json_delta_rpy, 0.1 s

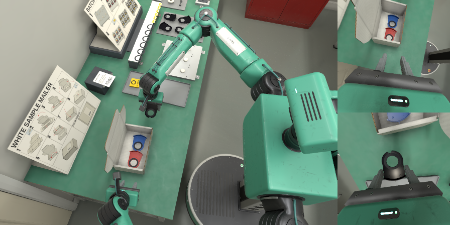R 551 -262 101, 0 0 -100, 100 -6 0, 62. L 581 140 179, -2 -56 -83, -100 3 1, 39. Base. Camera 426 306 1143, 3 -47 -88, -99 -11 2

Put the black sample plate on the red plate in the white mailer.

{"right": {"position": {"x": 6.8, "y": 21.0, "z": 1.0}, "rotation": {"roll": 0.4, "pitch": -0.1, "yaw": 0.3}, "grip": 0.53}}
